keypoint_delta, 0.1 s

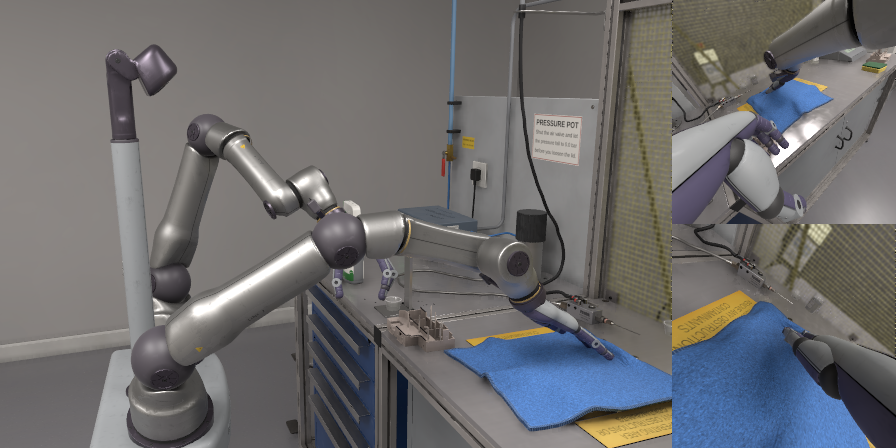R 392 525 1048, -4 100 -1, 96 4 27, 34, tips 61 114 82, 33 158 106, 6 170 111, -22 160 106. L 46 409 1147, -5 92 -38, -100 -4 3, 70, tips 16 -8 137, 26 -94 138, 5 -94 138, -16 -95 134. Camera 1443, 0 23 97, 100 1 0

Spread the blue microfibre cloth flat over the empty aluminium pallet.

R515506509507501501499499497t501499500i500500500m500496504r500499500 L489491514503500501494501501t500500500i500500500m500500500r500500500
